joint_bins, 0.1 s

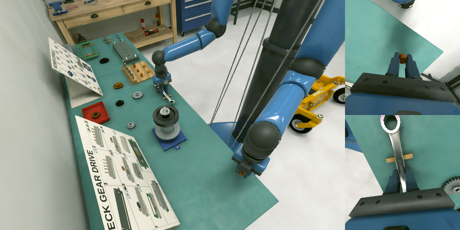R joints 10 1 80 0 -81 81, 424 -277 18, 0 0 -100, 100 -1 0, 19. L joints 19 -1 91 0 -91 2, 414 329 70, 0 0 -100, -35 94 0, 20. Torso joints 845. Base. Camera 720 439 673, -28 -60 -75, -87 49 -7

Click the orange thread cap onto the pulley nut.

128 128 128 128 128 128 115 116 130 134 128 119 128 0 128 128 128 128
